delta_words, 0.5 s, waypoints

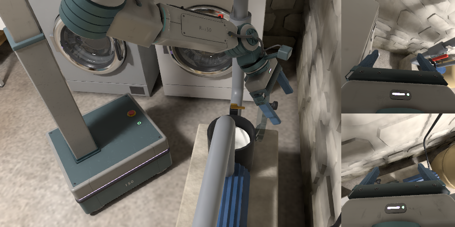R 216 611 591, 50 82 -27, -48 0 -88, 110. L 79 561 1403, 74 53 -41, -21 -39 -89, 110. Camera 1453, -9 72 69, 99 13 0

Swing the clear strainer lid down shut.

R right 21 down 43 away 107 tipaway 5 ccw 15 tipleft 15 L right 0 tipaway 0
